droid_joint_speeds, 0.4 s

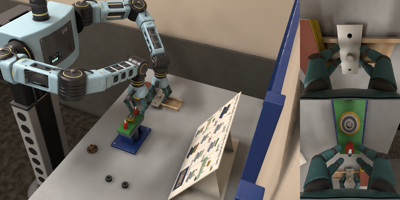R joints 88 3 -101 79 -90 79 76, 447 62 127, 0 0 -100, -100 0 0, 35, tips 19 -26 131, 19 25 131, -19 24 131, -19 -24 131. L joints 85 58 -115 98 -98 61 42, 452 295 24, 0 0 -100, 100 -1 0, 42, tips 19 29 130, 19 -29 131, -19 -29 131, -19 29 131. Torso joints 783. Base. Camera 936 -879 1035, -32 71 -63, 90 43 1

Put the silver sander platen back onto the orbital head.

[0.20, 0.09, 0.16, 0.12, 0.15, 0.20, 0.01, 0.68, 0.000, 0.000, 0.000, 0.000, 0.000, 0.000, 0.000, 0.000, 0.000, 0.000, 0.000, 0.000, 0.23, 0.15, 0.11, 0.24, 0.10, 0.30, 0.03, 0.76, 0.000, 0.000, 0.000, 0.000, 0.000, 0.000, 0.000, 0.000, 0.000, 0.000, 0.000, 0.000, 0.000, 0.000, 0.000, 0.000]
